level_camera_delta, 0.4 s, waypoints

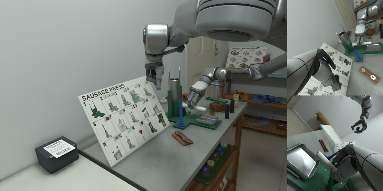R 244 376 964, -41 91 -4, -60 -31 -74, 13, tips 16 34 134, 26 64 135, 6 63 135, -11 47 60. L 44 201 736, 0 100 0, 10 0 -100, 11, tips 17 -31 122, 18 -70 123, 7 -47 80, -11 -43 71. Base. Camera 1202, -2 30 96, 100 7 0

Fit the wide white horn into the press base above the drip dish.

R500510500500500500487t498524491i498488496m500488494r500499500 L500500500500500500499t500500500i500500500m500500500r500500500 B500500500
